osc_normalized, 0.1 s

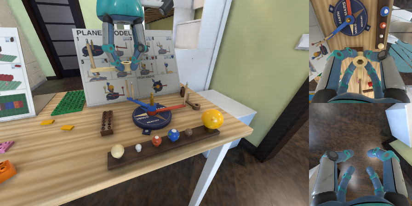R 410 -521 171, 2 -9 -100, 56 -83 9, 42, tips 0 -28 123, 28 0 123, 0 28 123, -28 0 123. L 427 61 187, -2 1 -100, -50 -87 0, 23, tips 0 17 123, 18 0 122, 0 -20 123, -19 0 122. Base. Head 0 31. Camera 168 0 241, 86 0 -51, 0 -100 0

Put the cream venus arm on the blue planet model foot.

[0.000, 0.000, 0.000, 0.000, 0.000, 0.000, 0.33, 0.000, 0.000, 0.000, 0.000, 0.000, 0.000, 0.000, 0.000, 0.000, 0.000, 0.000, 0.000, 0.071, -0.084, -0.075, 0.002, -0.002, 0.032, 0.87, 0.000, 0.000, 0.000, 0.000, 0.000, 0.000, 0.000, 0.000, 0.000, 0.000, 0.000, 0.000, 0.000, 0.000, 0.000, 0.000, 0.000]
